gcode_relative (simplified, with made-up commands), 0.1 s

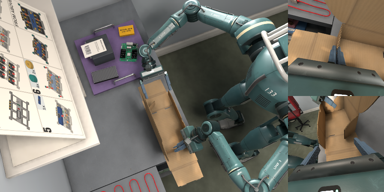R 502 -184 862, -4 86 -51, 100 5 1, 110. L 508 104 857, 68 4 -73, 6 -100 -1, 3. Base. Camera 688 388 2301, -7 -37 -93, -95 30 -4

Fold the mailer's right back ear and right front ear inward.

T1 G91 G1 X3.7 Y7.3 Z0.1 A0.0 B0.0 C0.2 S92.0
T2 G91 G1 X0.0 Y0.0 Z0.0 A0.0 B0.0 C0.0 S0.2
